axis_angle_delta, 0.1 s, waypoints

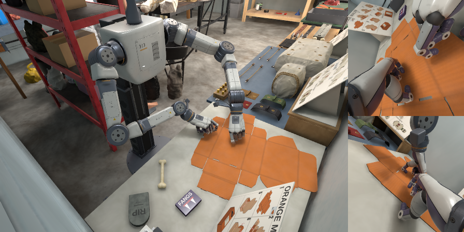R 473 34 787, 30 13 -95, 86 39 32, 30, tips 16 16 107, 16 78 107, 6 44 75, -10 40 66, -21 39 60. L 603 82 778, 20 8 -98, -39 92 0, 23, tips 15 -20 106, 17 -73 105, 6 -44 73, -9 -41 65, -22 -40 58. Base. Camera 838 -639 1555, -51 56 -65, 77 64 -5

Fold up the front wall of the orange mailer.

right position: 0.4 0.0 -0.6; rotation: -0.21 0.98 0.00 1.8; gripper: 3.0; thumb: 0.0 0.1 -0.1; index: 0.0 0.0 0.0; middle: 0.0 0.0 0.0; little: 0.0 0.0 0.0
left position: -0.1 0.1 -1.7; rotation: -0.15 0.97 0.21 0.6; gripper: 2.6; thumb: 0.1 0.1 0.1; index: -0.1 -0.3 0.2; middle: 0.0 0.0 -0.1; ring: 0.0 0.1 -0.1; little: 0.0 0.0 -0.1
base: 0.0 0.1 0.0
